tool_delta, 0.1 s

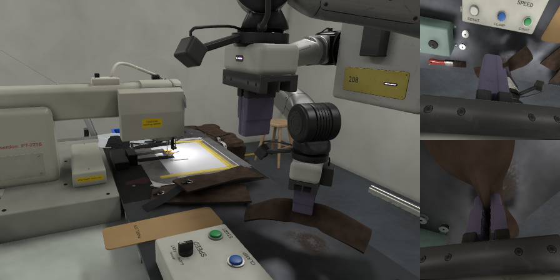R 196 306 567, 0 100 0, 43 0 90, 7. L 61 101 403, 0 100 0, -40 0 92, 0. Camera 390, 1 29 96, 100 -2 0

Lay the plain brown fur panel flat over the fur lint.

R497497537500500499499 L500501500500500500501
